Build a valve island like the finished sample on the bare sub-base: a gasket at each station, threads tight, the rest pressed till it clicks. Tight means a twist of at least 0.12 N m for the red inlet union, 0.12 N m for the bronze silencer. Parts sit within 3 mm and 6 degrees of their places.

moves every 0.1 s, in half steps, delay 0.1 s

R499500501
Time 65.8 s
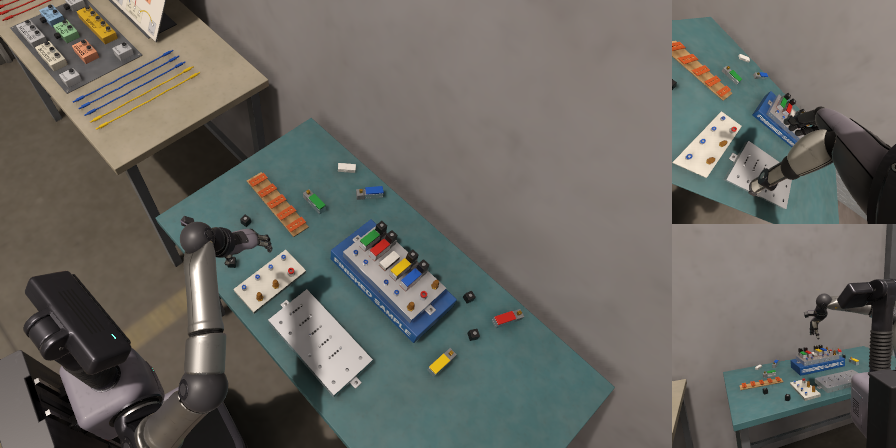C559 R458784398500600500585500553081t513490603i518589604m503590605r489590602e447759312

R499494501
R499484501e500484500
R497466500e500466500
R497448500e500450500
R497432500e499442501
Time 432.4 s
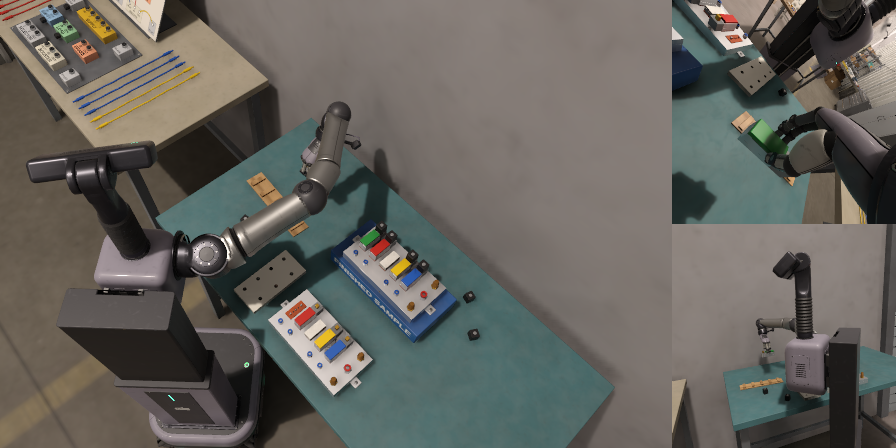C559 R497823487500600500423500436020t512523604i521555605m505555605r491536547e494778433

R498496496 B481487500
B474482500
B466478500
B459473500
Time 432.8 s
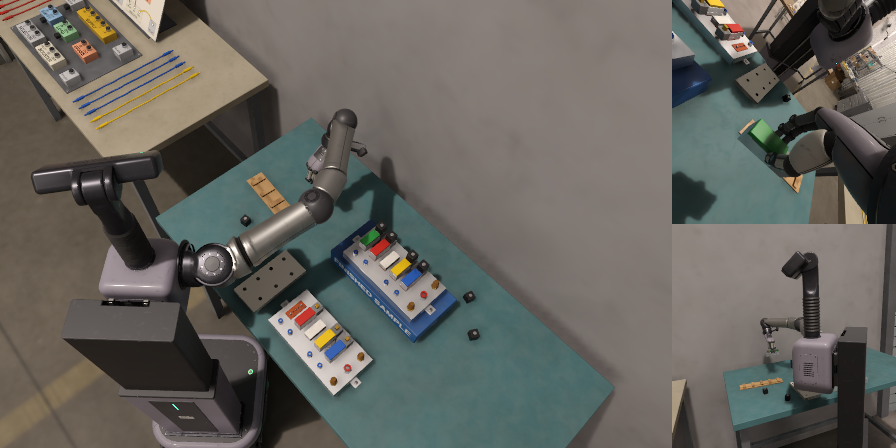C559 R504823477500600500423500436020t512523604i521555605m505555605r491536547e501778423

B454469500
B449466500
B445464500
B441461500
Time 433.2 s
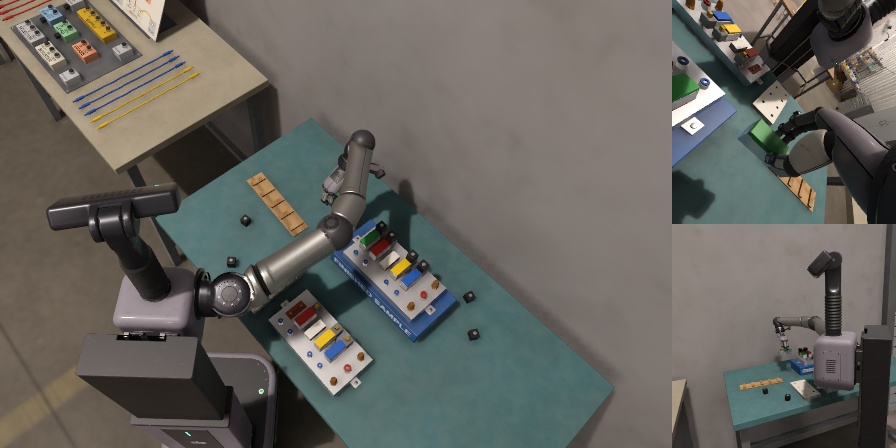C559 R517823456500600500423500436020t512523604i521555605m505555605r491536547e514778402

B439460499
B438459499
B438459500
B439459500
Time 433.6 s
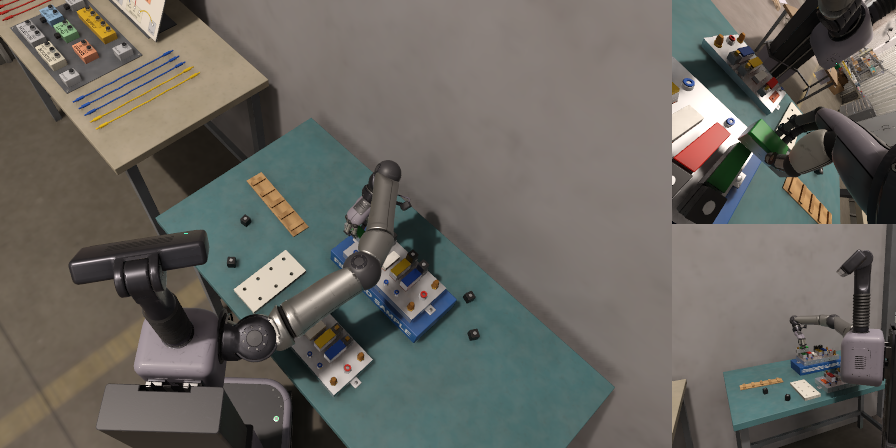C559 R531823433500600500423500436020t512523604i521555605m505555605r491536547e526778383

B442461500
B445464499
B449466500
B453469500
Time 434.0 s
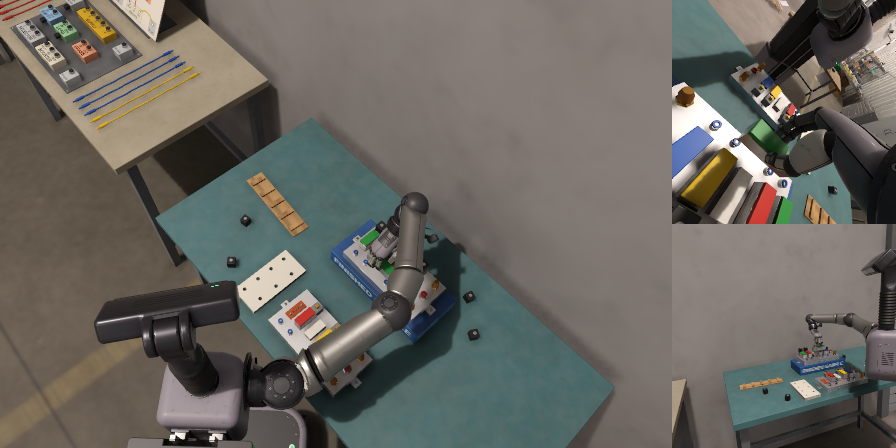C559 R546823409500600500423500437020t512523604i521555605m505555605r491536547e541778359

Rt505533485i496480492 B459473500
B466478500
B474482500
B481487500
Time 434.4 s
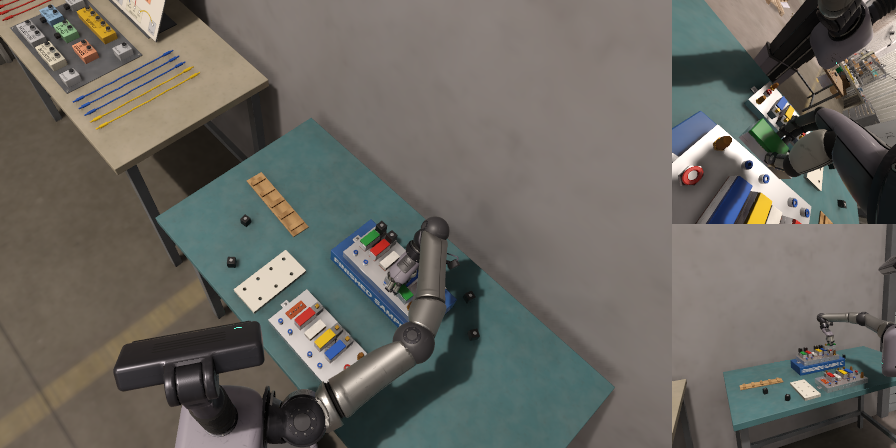C559 R556823392500600500423500436020t513522604i518555605m504554605r491536547e552778341

B489493500
hold
hold
Rt502533485i500481493
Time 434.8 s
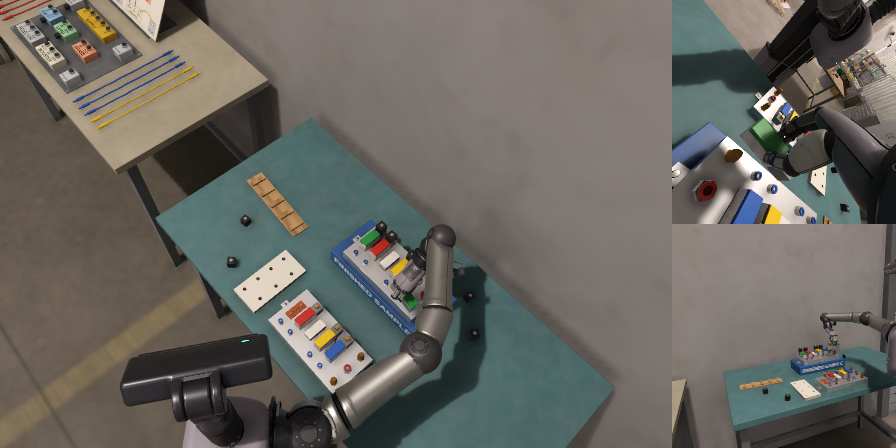C559 R558823389500600500423500437020t514522604i517555605m504554605r491536547e555778336

hold
hold
hold
Rt501533485
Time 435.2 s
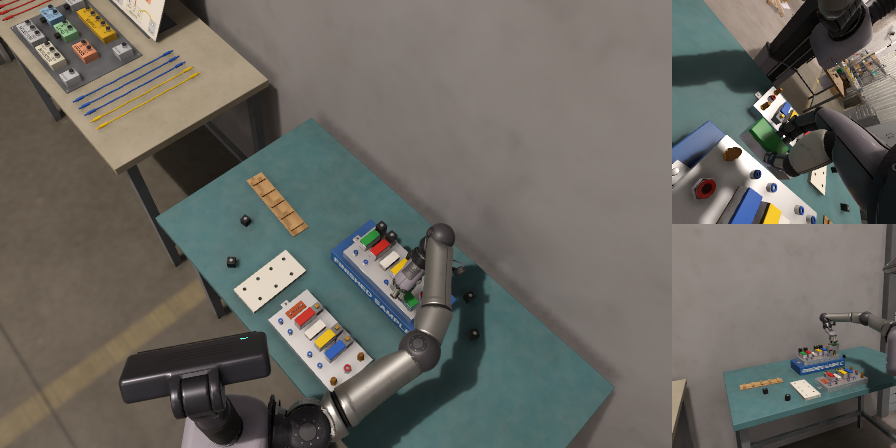C559 R558823389500600500423500436020t514522604i519555605m504554605r491536547e555778336

hold
hold
hold
R484500499500508500500
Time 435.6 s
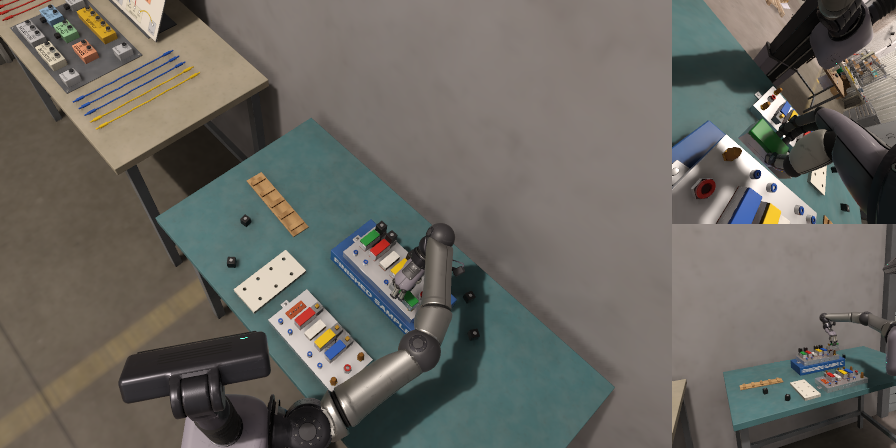C559 R558823389500600500423500436020t512522604i519555605m504555605r491536547e555778336

R469504501500518500500
R443510501500534500500
R421516502500548500500
R401522502500560500500
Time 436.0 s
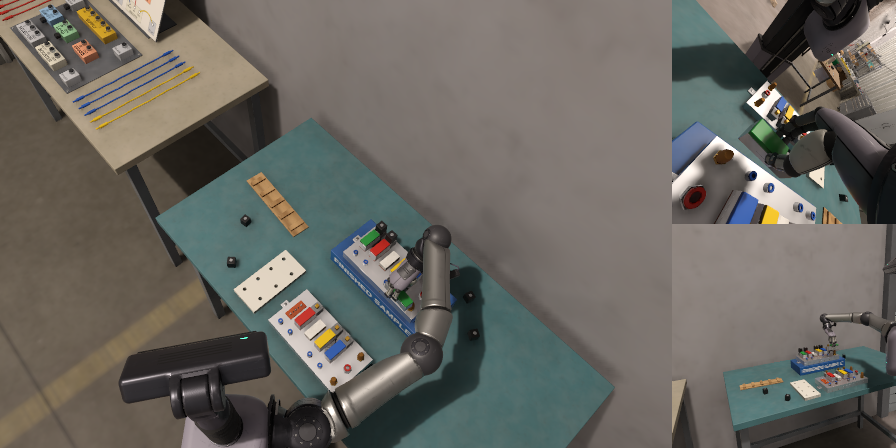C559 R554824390501600500417501445020t512522604i519555605m504555605r491536547e556778334

R388524501500568500500
R380524501501574501500
R377526501501576501500
R376526503500576503500
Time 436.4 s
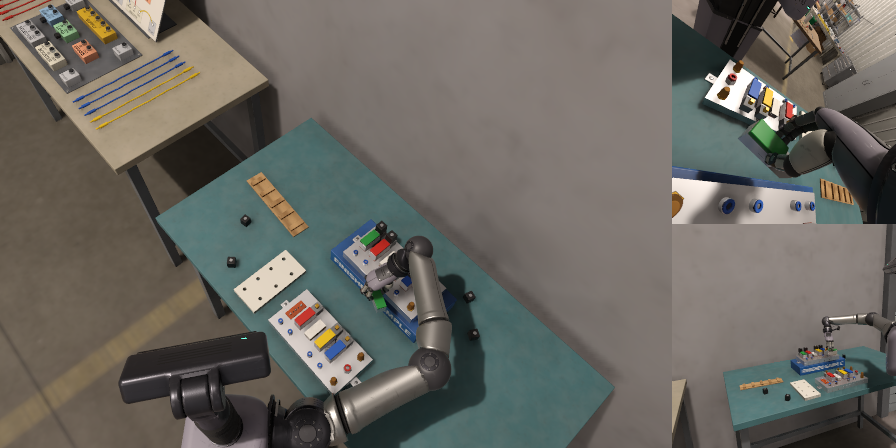C559 R538829390502600500403502476020t512522604i519555605m504555605r491536547e560780327

R376526503500576503500
R374526504500576503500
R374526504501576501500
R376526503501576501500
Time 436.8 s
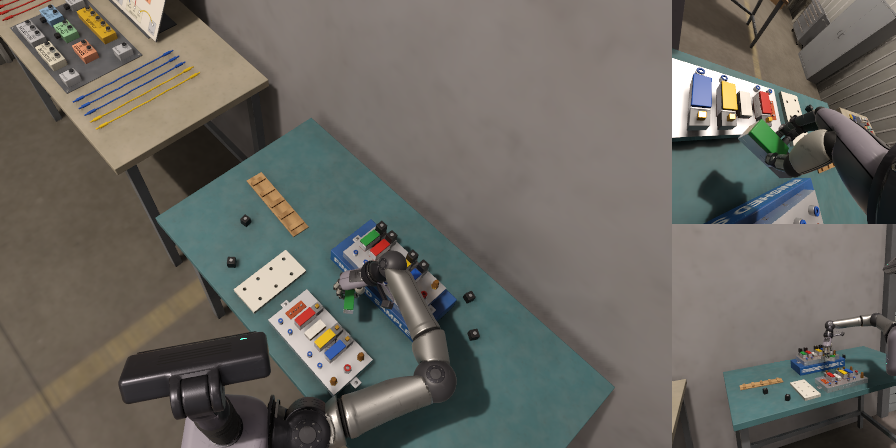C559 R520833391501600499401502515020t512522604i519555605m504555605r491536547e563781321

R377526504503576503500e499500504
R377526504503576503500e492490520
R378530503503574503500e482482539
R390538503503564503500e476478551
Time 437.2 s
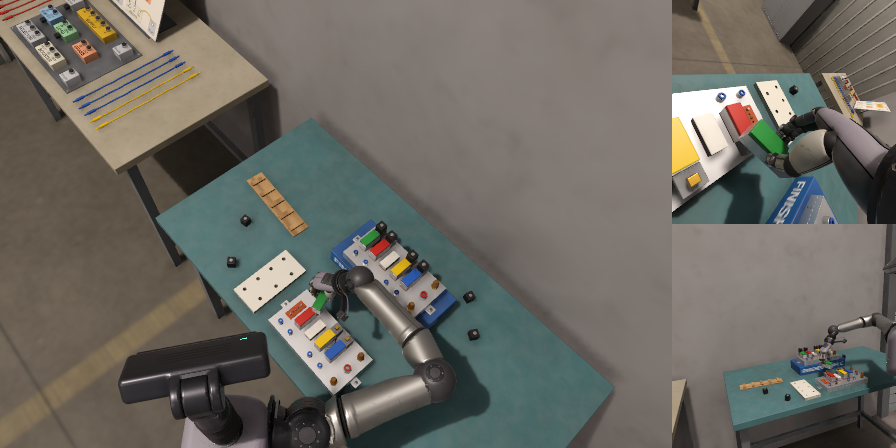C559 R502838392502600499415502552020t512522604i519555605m504555605r491536547e562781321

R407548502503552503500
R436552500503536503500
R462550499
R482534499
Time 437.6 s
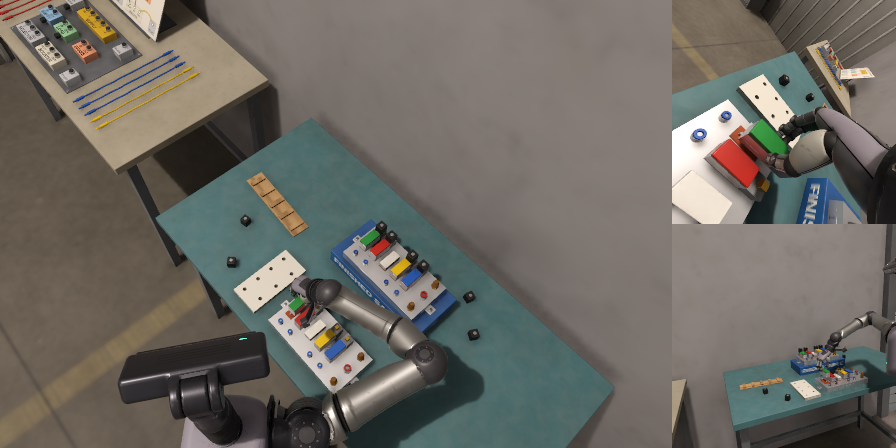C559 R489845393501600499432501573020t512522604i519555605m504555605r491536547e559778329

hold
hold
hold
hold
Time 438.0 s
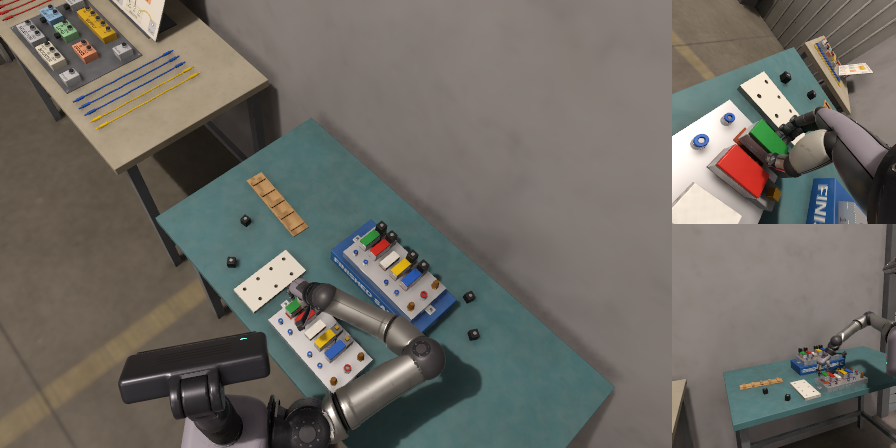C559 R487848393500600500434500575020t512522604i519555605m504555605r491536547e557778332

hold
R497500500
R494502500500502500500
R494506500
R496510499
R497512500
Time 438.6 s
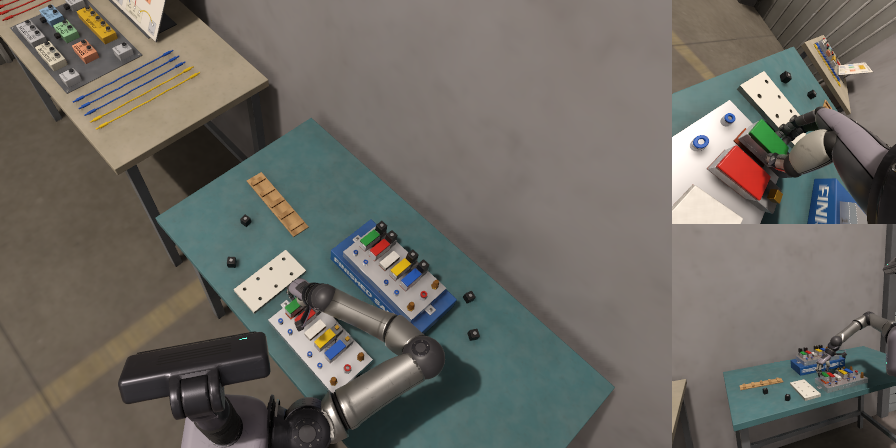C559 R487849393500600500434500575020t512522604i519555605m504555605r491536547e557778333

R499512499
R499514499
R499516499
R499520499
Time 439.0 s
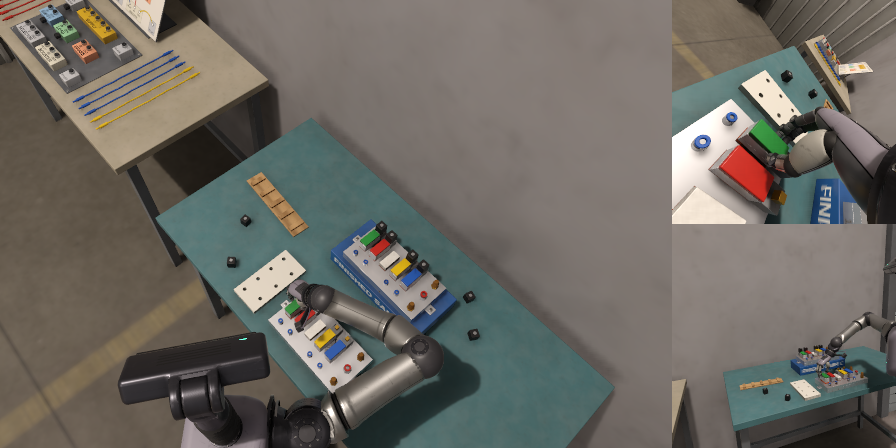C559 R487850393500600500434500575020t512522604i519555605m504555605r491536547e557779333

R500524500
R500526500
R501528501
hold
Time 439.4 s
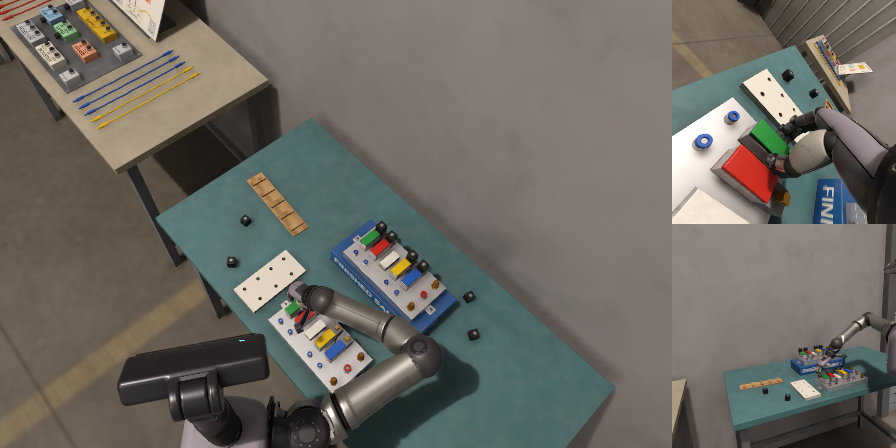C559 R487852393500600501434499576020t511522604i519554605m504554604r491536547e557779334

hold
R501514499t505534485
R501506499
R501500499
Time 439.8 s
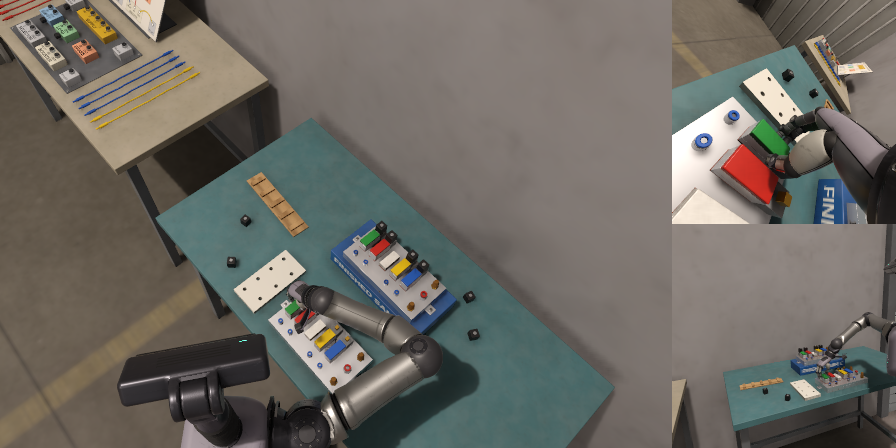C559 R487852393500600501434499576020t511522604i519554605m504554604r491536547e557779334

R500494497
R500494497
hold
hold
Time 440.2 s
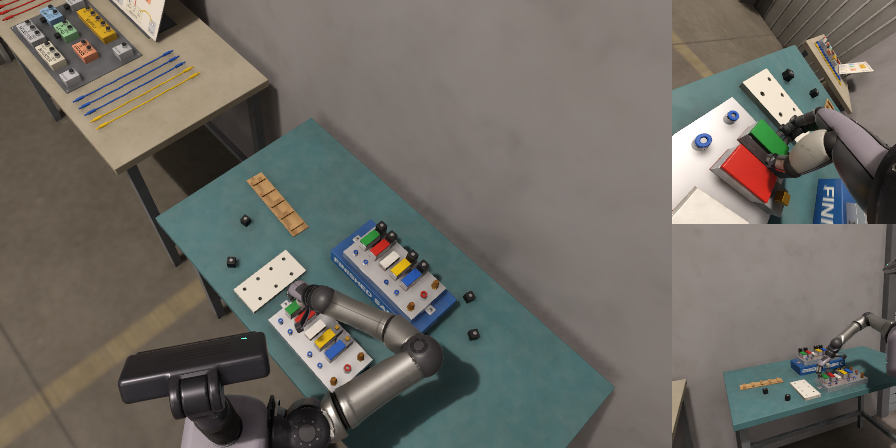C559 R487852393500600500434500575020t511522604i519554605m504554605r491536547e557779333

hold
Rt503526491i499486495m500488495
Rt501509498i500495499m500496499
Rt500499500i500501500m500501500
Rt500498500i499502500m500502500
Rt500497500i499503500m500503500
Rt500496500i499504500m500504500
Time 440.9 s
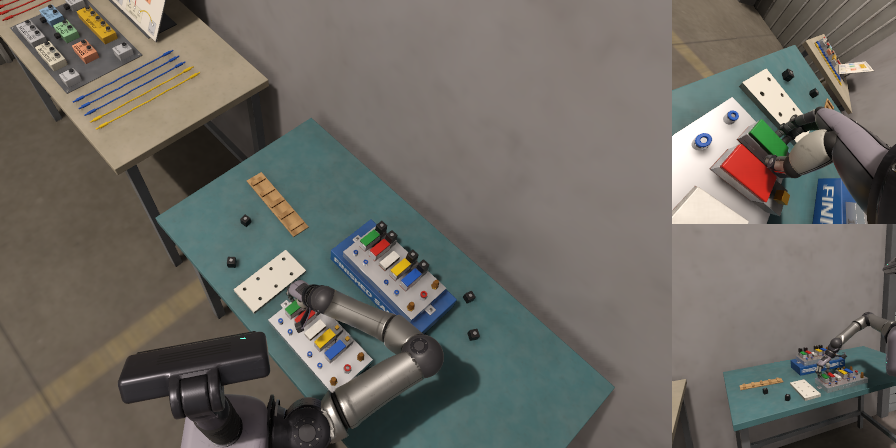C559 R487851393500600500434500576026t512519604i519557606m504557605r491536547e557779333

Ri500505500m500505500r500499504
Rt501497500i501503500m500503500r501498505
Rm501501500r501498506
Rr500499505
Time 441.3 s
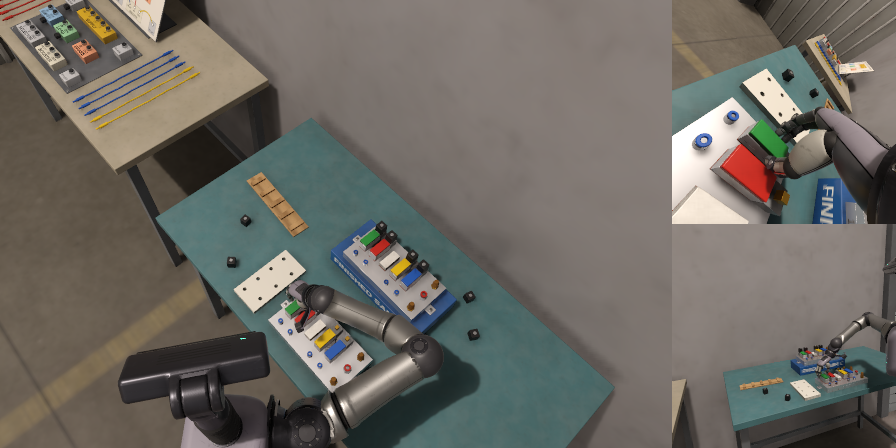C559 R487851393500600500434500576030t512518604i520561606m505561605r491534551e557779333

R499496499t502497500
R499484499r500500502
R501466499500502500500
R521444501500510500500
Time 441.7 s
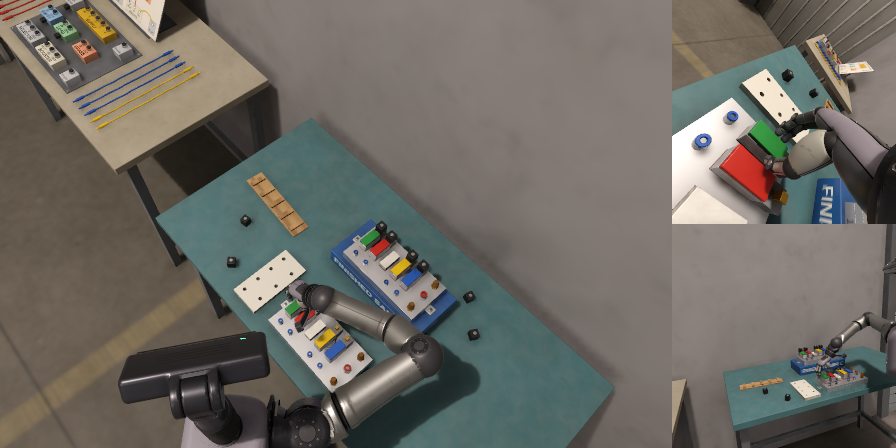C559 R487850393500600500435500576032t513517604i520561606m505561605r492534555e557778333

R548430505500522500500t500499501
R589432508500538500500t499501501
R623442510500552500500t499502500
R647454514500562500500
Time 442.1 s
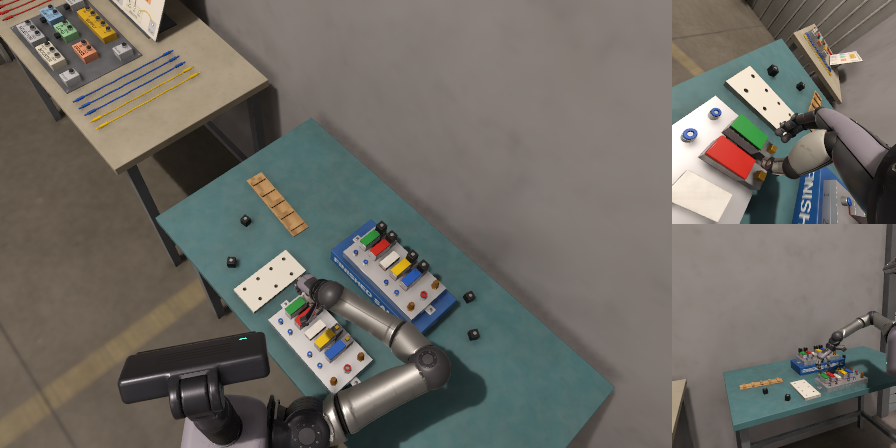C559 R498840394500600500447500585032t513516605i520561606m505561605r492534555e562779323

R659464513500568500500
R664470516499570499500
R666472515499570499500
R667474516499570499500
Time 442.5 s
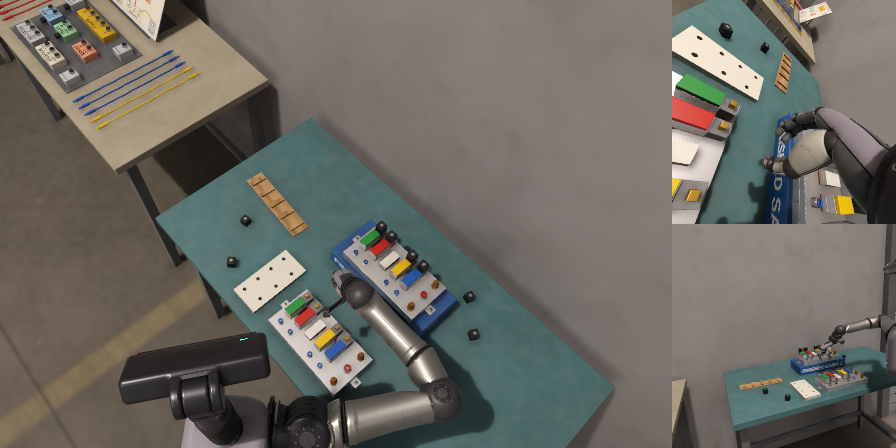C559 R519835396499600500475500597031t513518604i520561606m505561605r492534555e565784312

R669474515500572497500
R669474515501572499500
R669474515501572499500
R670472516500572500500
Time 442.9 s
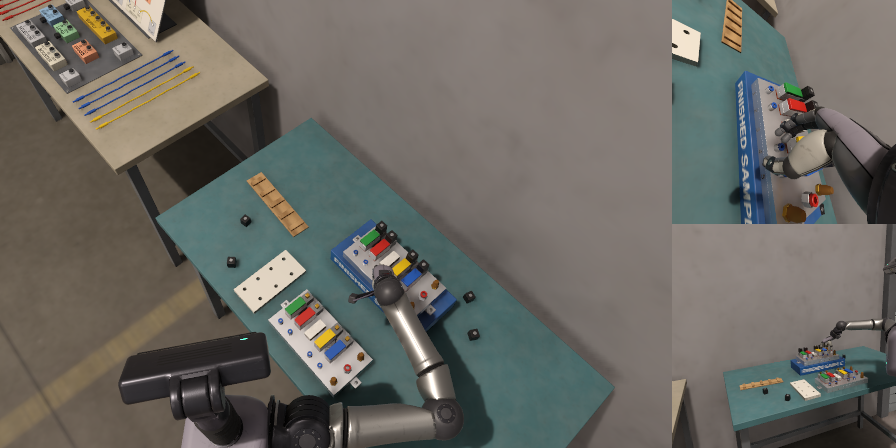C559 R548831398499600500516500599031t513518604i520561606m505561605r492534555e566790303

R670476516499572499500
R667488516500572497500
R664506516500570497500
R662528516500570497500
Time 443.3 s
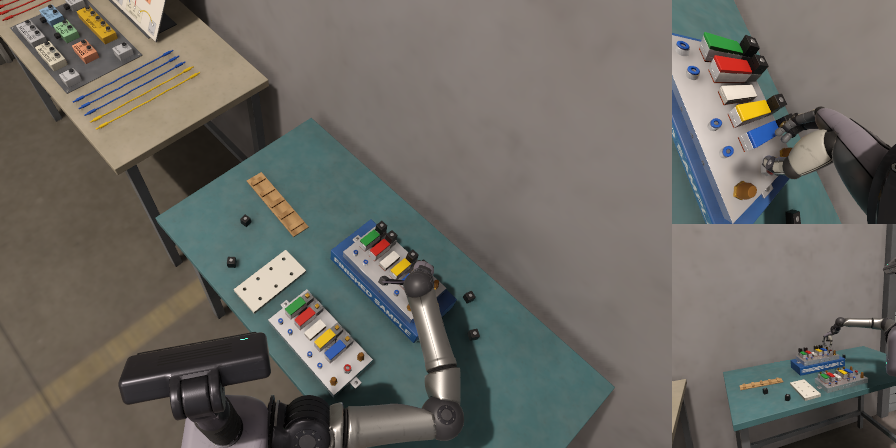C559 R573829400499600500551501586031t513518604i520561606m505561605r492534555e566789305

R659548516500568497500
R655564515500566497500
R649576515500562497500e481478584
R636586514501556496500
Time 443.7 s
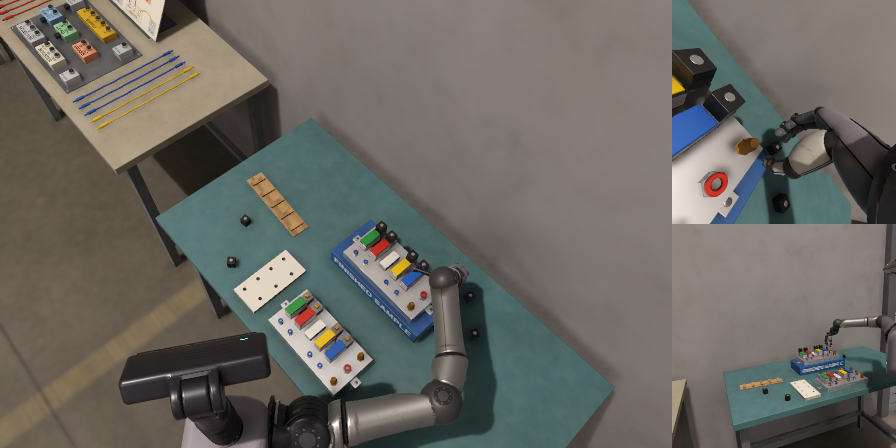C559 R597838402498600499577502563031t513518604i520561606m505561605r492534555e565784314

R618592513503550497500
R584586511503536497500
R553572509503524497500
R526548505
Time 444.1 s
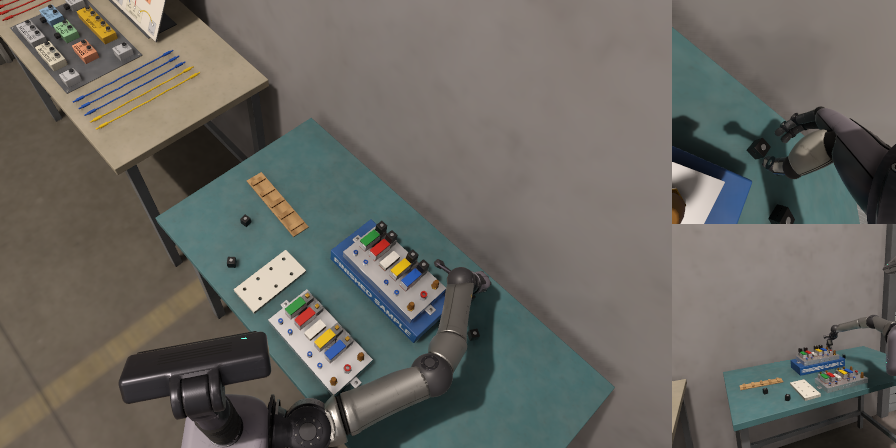C559 R612851404499600500589501545031t513518604i520561606m505561605r492534555e561785327

hold
hold
hold
hold
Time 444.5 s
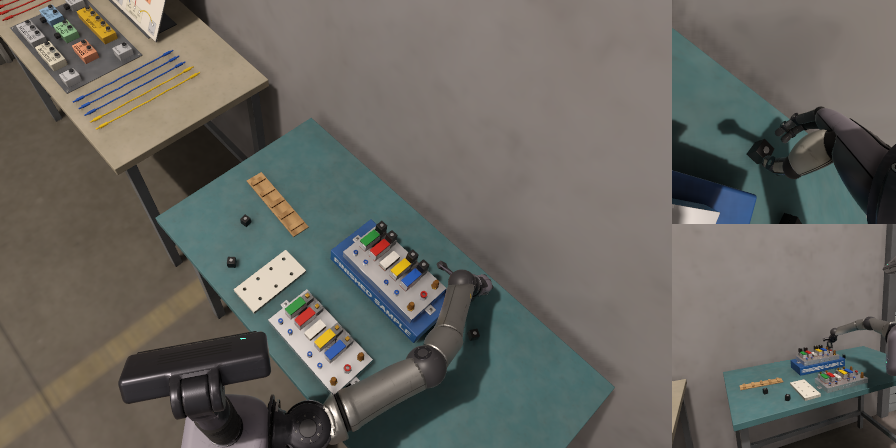C559 R614854404499600500590500543031t513518604i520561606m505561605r492534555e559786330

hold
R497514500499500499500t500498500i500502500m500502500
R497530500
R497540500
R497540500
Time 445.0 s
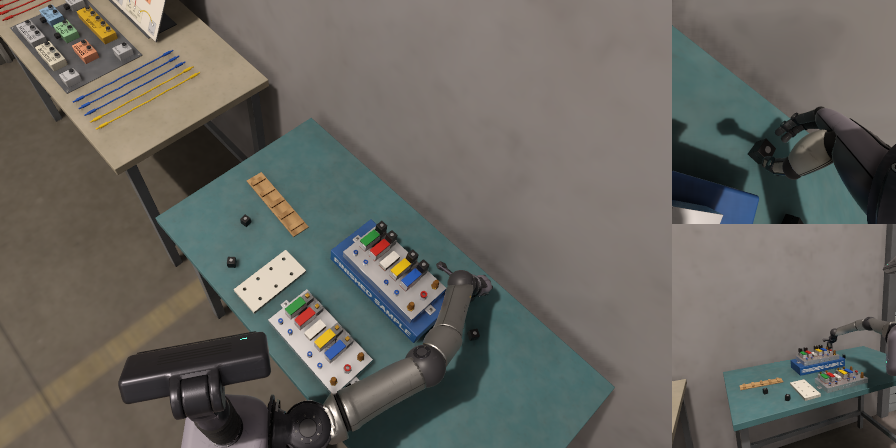C559 R614857404500600500591500542034t513516604i520563606m506563605r492534555e559788332

R499528499
hold
hold
hold
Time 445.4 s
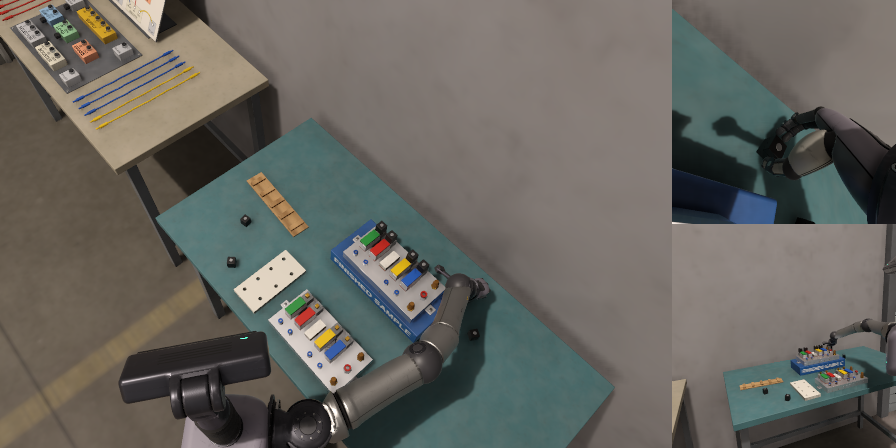C559 R614862404500600500590500543035t513516604i520563606m506563605r492534555e558790333

hold
Rt500504500i500495500m500496500
Rt500505500i500494500m500495500
Ri500494500m500495500
Rt500504500i500493500m500495500
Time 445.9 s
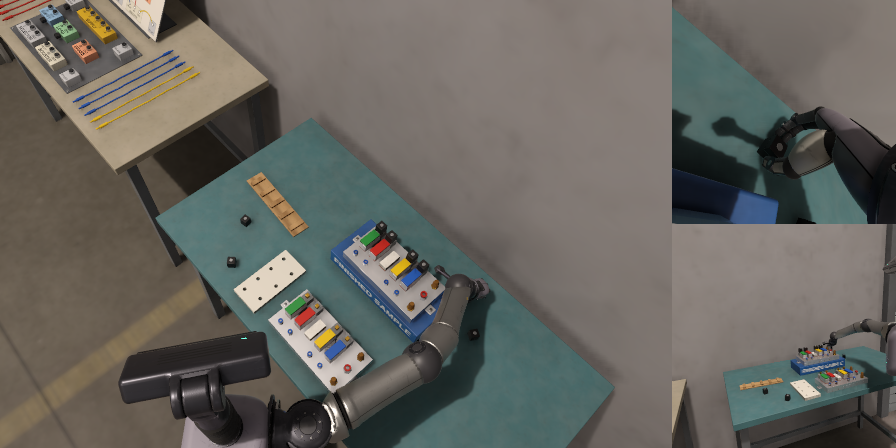C559 R614862404500600500590500543027t513519604i520558606m506559605r492534555e558790333

Rt500504500i500494500m500495500
Ri500493499m500495500
Rt500499500i500499499m500495500
Rt501513497i499492498m499495498
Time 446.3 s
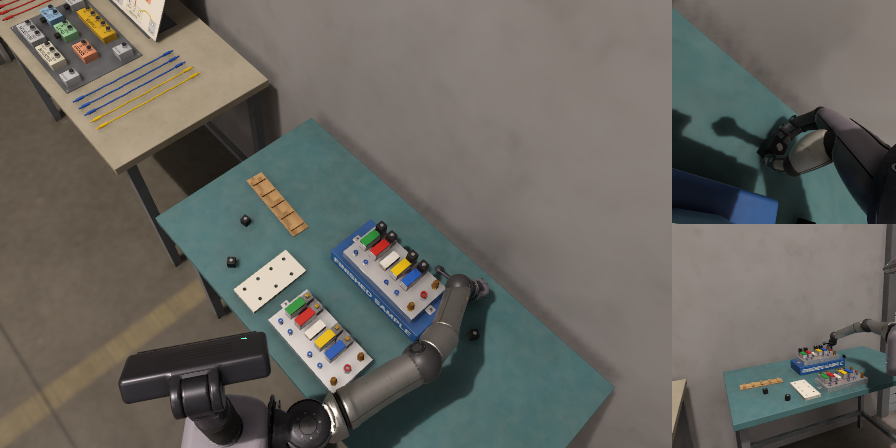C559 R614862404500600500590500543021t512520605i521554606m506555606r492534555e558790333

Rt503526491i498487496m499490495r500500498
Rt504536484i497482493m499486492
R497496497r500500497
R497488497t505535484i496481492m499484492
